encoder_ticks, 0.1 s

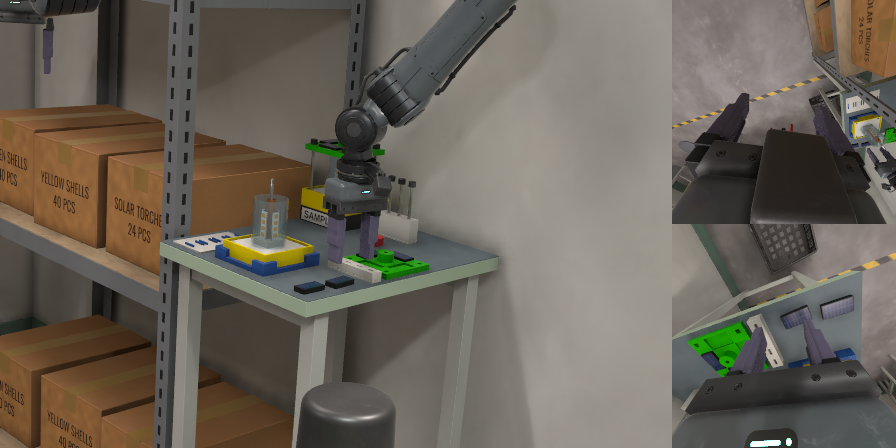R joints -29 36 -40 90 -7 -45 35, 79 -258 832, 0 0 -100, -37 93 0, 53. L joints -3 -9 18 107 -34 -103 15, 392 279 1072, 0 0 -100, 0 -100 0, 94. Torso joints 736. Base. Camera -1610 219 1339, 94 -25 -25, -24 -97 8
1719,2461,1594,3070,1967,1538,2445,53,2011,1949,2255,3261,1658,876,2217,94,736,0,0,2048

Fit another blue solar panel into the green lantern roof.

1756,2463,1511,3044,2006,1546,2335,53,2012,1949,2255,3261,1658,877,2217,94,736,0,0,2048
